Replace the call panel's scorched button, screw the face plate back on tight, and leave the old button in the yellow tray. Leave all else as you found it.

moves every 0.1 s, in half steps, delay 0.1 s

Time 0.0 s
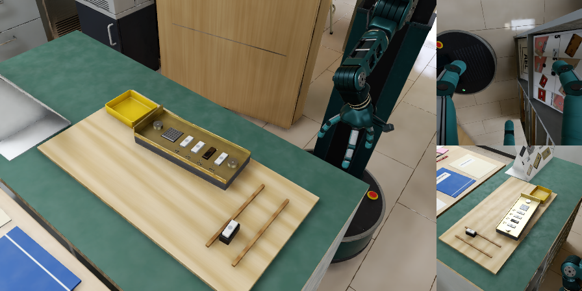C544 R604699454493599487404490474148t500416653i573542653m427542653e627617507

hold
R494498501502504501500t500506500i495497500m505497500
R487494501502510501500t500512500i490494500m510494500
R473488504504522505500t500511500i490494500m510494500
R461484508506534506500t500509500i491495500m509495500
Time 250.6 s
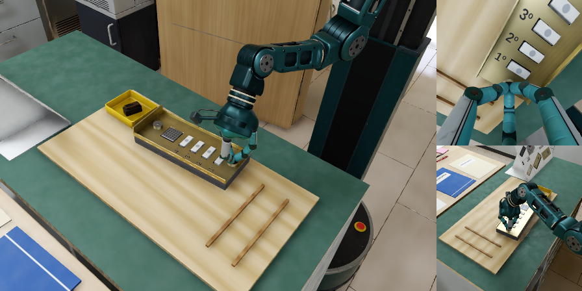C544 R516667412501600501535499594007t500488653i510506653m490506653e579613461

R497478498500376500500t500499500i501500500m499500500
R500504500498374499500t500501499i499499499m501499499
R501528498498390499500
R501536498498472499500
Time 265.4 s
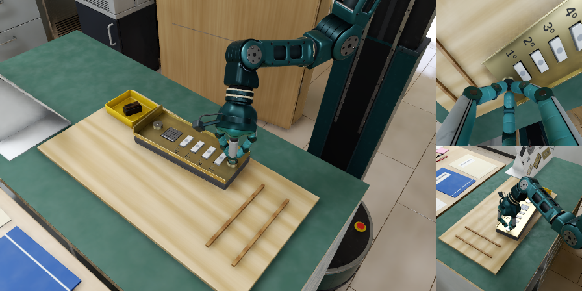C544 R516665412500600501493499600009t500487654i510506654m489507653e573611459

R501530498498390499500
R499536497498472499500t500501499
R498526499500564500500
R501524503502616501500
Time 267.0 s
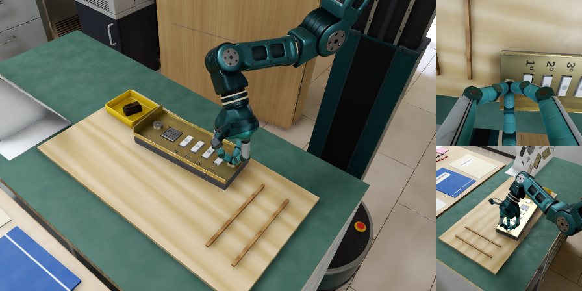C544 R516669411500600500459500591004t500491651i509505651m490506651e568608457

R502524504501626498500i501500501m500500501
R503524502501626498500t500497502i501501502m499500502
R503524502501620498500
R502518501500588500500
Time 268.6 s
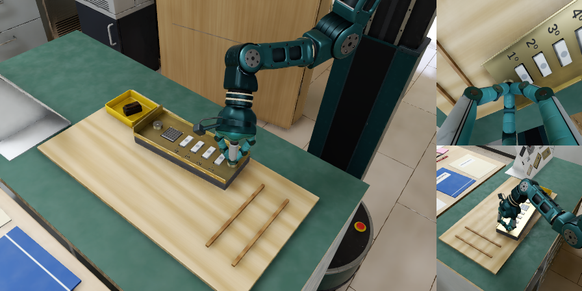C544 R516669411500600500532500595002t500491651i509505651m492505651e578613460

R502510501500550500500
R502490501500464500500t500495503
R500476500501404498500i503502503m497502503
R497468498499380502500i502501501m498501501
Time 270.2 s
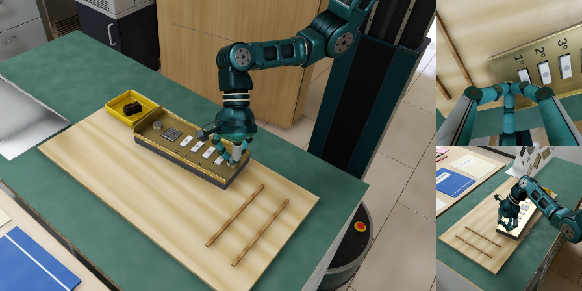C544 R515669411500600500511500599003t500491651i509505651m491505651e575612459

R504524501501614498500t500496502
R504510501500550500500i502501502
R504492501500464500500t500495503m498501503
R503478499501404498500i503502502m497502502
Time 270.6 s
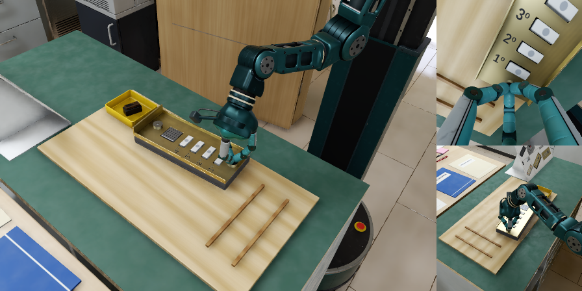C544 R516668412500600500544500590005t500488653i509505652m491505653e580614461

R498472496500380500500i501501501
R498490499498374499500t500501499m500500499
R500520500498372499500i499499499
R500534500498426499500t500502499
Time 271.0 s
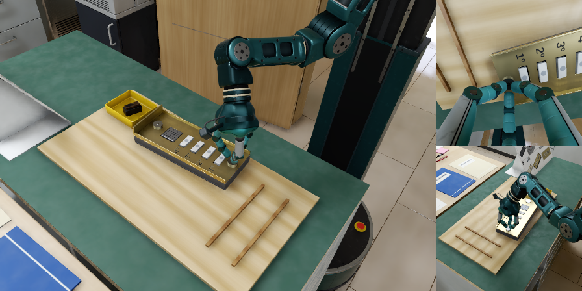C544 R516667412500600501460499592008t500488653i511506653m490506653e568609457

R499530497498522499500
R500526500500598500500
R502526501501626498500
R502526501501626498500i502501501
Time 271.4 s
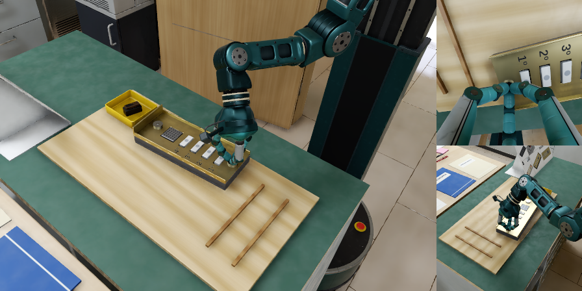C544 R515669411500600499501501600003t500491651i509505651m491505651e573611459

R502524501501620498500t500497502
R502518501500588500500i502501502m498501502
R502500501500508500500t500496502i503501502
R502484501503430499500
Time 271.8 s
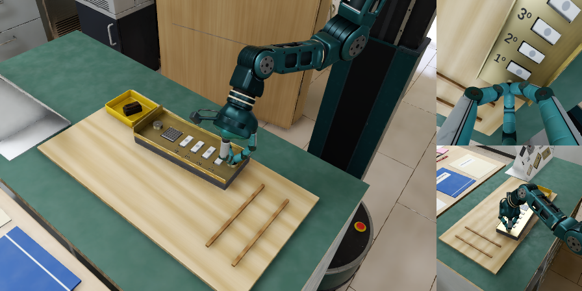C544 R516669412500600499550500586003t500490652i509505652m491505652e580614461

R498474499503388499500t500496502i503502502m497502502
R497476498500376500500t500499500i500500501m499500500
R500504500498374499500t500501499i499499499m500500499
R501530498498390499500t500502499m501499499
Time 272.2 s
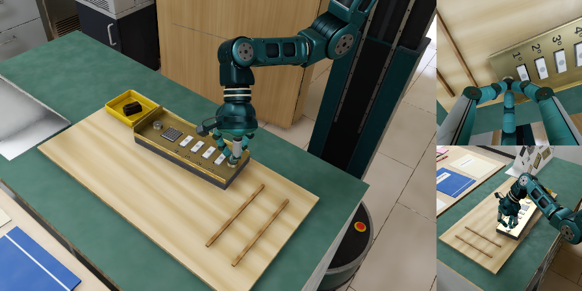C544 R516666412500600501470499596008t500487653i511506653m489506653e569610457

R499536497498472499500
R498526499498564499500
R502526504500616500500
R502524504501628498500i502501501
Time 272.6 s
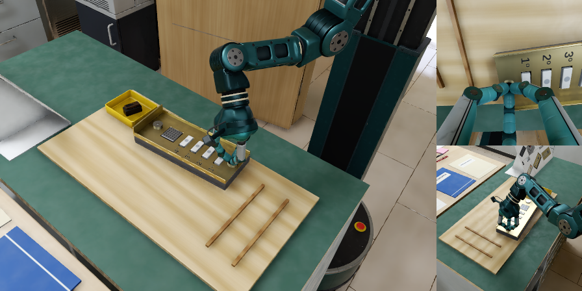C544 R515669411500600500489500599003t500490651i509505651m491505651e572610458

R503524502501624498500t500498502i502501502
R502524501501614498500t500497502m498501502
R502510501500550500500
R503492502502464501500i503502502m497502502
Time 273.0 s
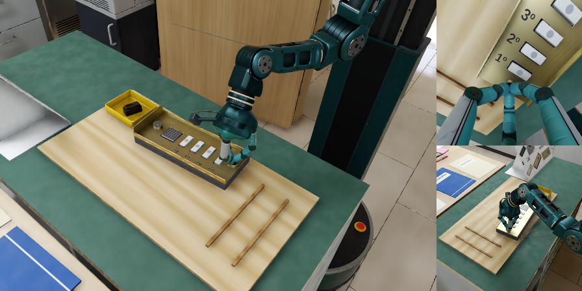C544 R515669411500600499554501584002t500490652i508505652m492505652e580614461

R503478499503404499500t500496502i503502502m497502502
R497472498500382500500
R497490498498374499500t500501500i499500500m501500500
R500520500498372499500
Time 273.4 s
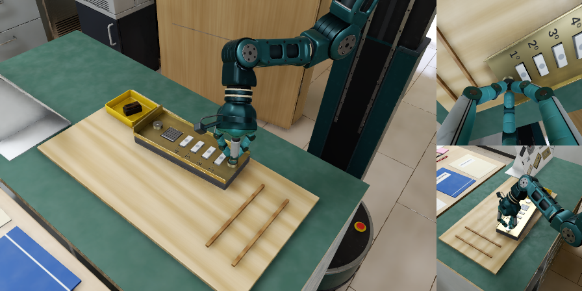C544 R516666412500600501481499598009t500487653i511506653m489506653e571610458

R501534498498426499500t500502499
R499532497498522499500
R500526500500598500500
R503526502501626498500t500498501
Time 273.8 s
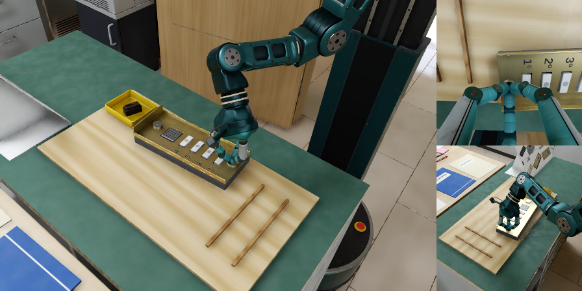C544 R515669411500600500479500598002t500491651i508505652m491505652e570610458

R503526502501626498500i502501501
R502526501501620498500t500497501i503502501m498501501
R503518499500588500500t500497502
R503502499500508500500t500496502i503502502m497502502
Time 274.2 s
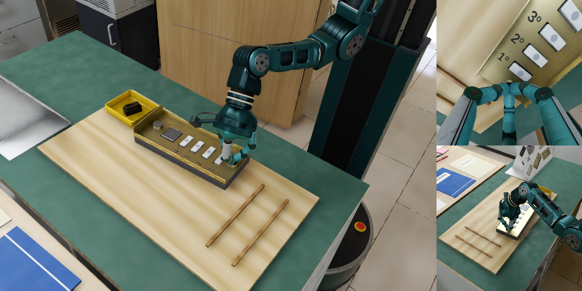C544 R515669411500600500553500585002t500491651i508505651m492505651e580613461

R503484499501432498500
R498474499500388500500t500496502i503502502m497502502
R496476499499376502500t500500501i500500501m499500500
R497504501497374501500t500501500i499499500m501500500
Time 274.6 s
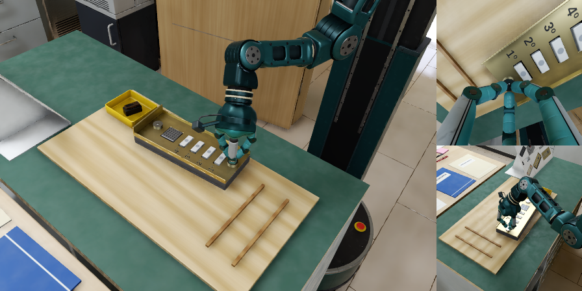C544 R516666412500600501492499600009t500487653i511507653m489506653e573611459

R500530500498390499500t500502499m501499499
R501536498498472499500i499499499
R499528497500564500500
R503526502501616498500
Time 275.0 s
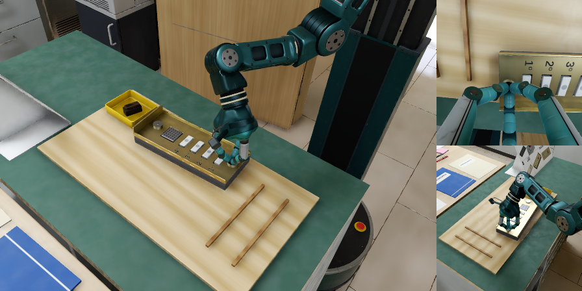C544 R515669411500600500468500595002t500491651i508505651m491505651e568609457

R503524502501628498500i502501501
R504524501501624498500t500497502i503502502m498501502
R504524501501614498500
R503510499500550500500t500496502
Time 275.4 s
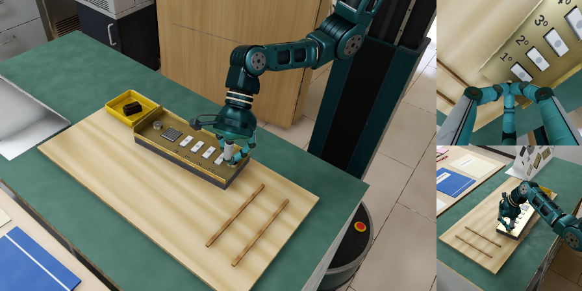C544 R515669412500600500549500587002t500491651i508505651m492505651e580613461

R503492499500464500500t500495503m497502503
R503478499501404498500t500495503i504502503
R498470499500382500500i502501501
R498474499497402501500t500501499i499500499m500500499
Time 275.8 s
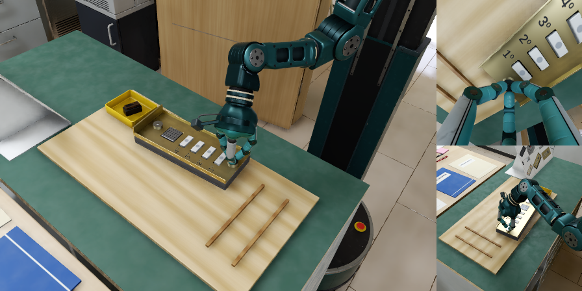C544 R516666412501600501504499600010t500486654i511507654m489506654e574612459

R498484499497446501500m501499499
Rt500502499
hold
hold
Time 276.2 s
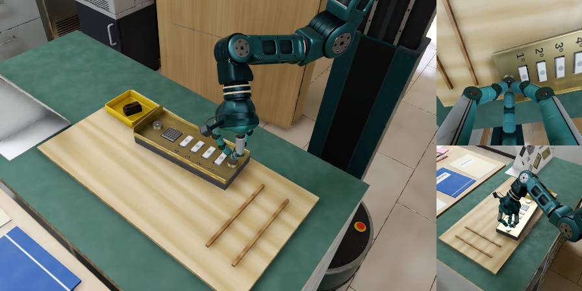C544 R516664411500600500480500598006t500488653i510506652m490506653e571610458

R500524500500452500500
R502544501500418500500
R500544500500476500500
R500530500500566500500
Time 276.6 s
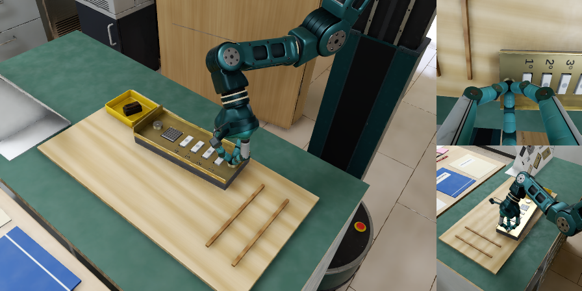C544 R515669411500600500453500588004t500490652i510506652m491505652e566608456

R503526502500616500500
R503526502501626498500
R504526501501624498500t500497502i501501502m497501502
R504524501501616498500
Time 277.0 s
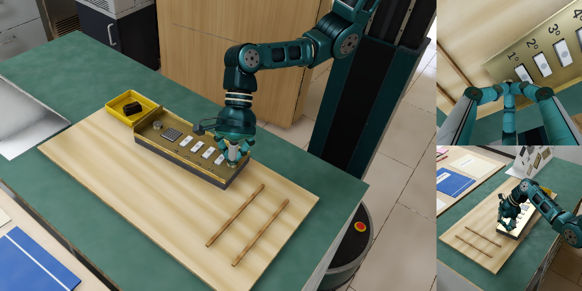C544 R515669411500600500532500595002t500491651i509505651m492504651e578613460

R504512501501550498500t500496502m496502502
R504492501501464498500t500495502
R503480499501404498500t500495502i503502502m496502502
R498474499500382500500m498501501
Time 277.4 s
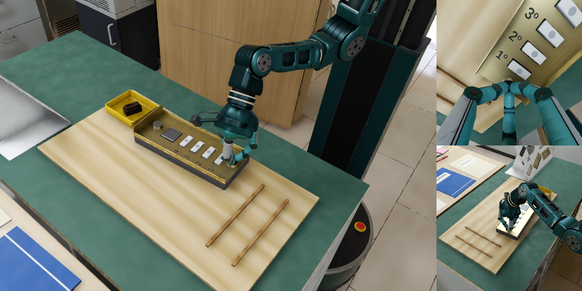C544 R516667412501600501526499597008t500487653i510506653m489506653e578613460

R498490499498374499500t500501500i500500499m501500500
R500518500498372499500t500502499
R501534498498426499500
R499532497498522499500
